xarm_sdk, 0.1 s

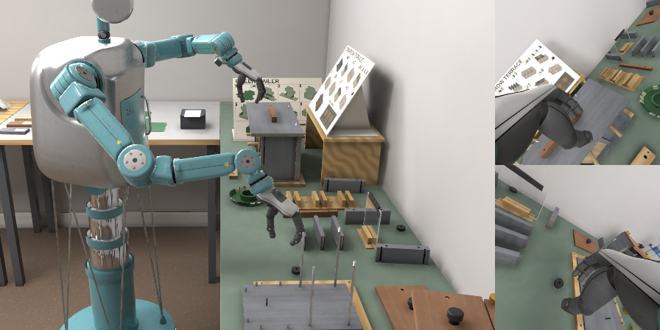R 642 -351 105, 0 0 -100, 93 -36 0, 46, tips 15 17 125, 24 77 125, 6 78 125. L 462 309 303, 0 0 -100, -100 0 0, 37, tips 15 -21 125, 22 -73 125, 4 -72 126. Base. Camera 709 -1603 788, -12 92 -36, 99 14 2
right.set_servo_cartesian([641.8, -351.0, 104.7, -179.9, 0.3, 68.7])
right.set_gripper_position(405)
right.move_thumb(15.1, 16.7, 124.5)
right.move_index(23.9, 77.4, 125.3)
right.move_middle(6.2, 77.5, 125.3)
left.set_servo_cartesian([461.6, 308.8, 302.8, -179.9, 0.1, -90.0])
left.set_gripper_position(326)
left.move_thumb(15.4, -20.7, 124.5)
left.move_index(21.6, -72.7, 125.4)
left.move_middle(4.0, -72.5, 125.7)
base.move(0.0, 0.0, 0.0)

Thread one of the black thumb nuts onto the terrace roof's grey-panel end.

right.set_servo_cartesian([641.1, -349.7, 105.6, -180.0, 0.3, 68.7])
right.set_gripper_position(409)
right.move_thumb(14.8, 15.9, 124.5)
right.move_index(24.0, 76.9, 125.3)
right.move_middle(6.2, 77.7, 125.3)
left.set_servo_cartesian([461.0, 310.4, 302.7, -179.9, 0.1, -90.0])
left.set_gripper_position(325)
left.move_thumb(15.3, -20.9, 124.5)
left.move_index(21.5, -73.0, 125.4)
left.move_middle(4.6, -72.8, 125.7)
base.move(22.4, -23.6, 1.5)
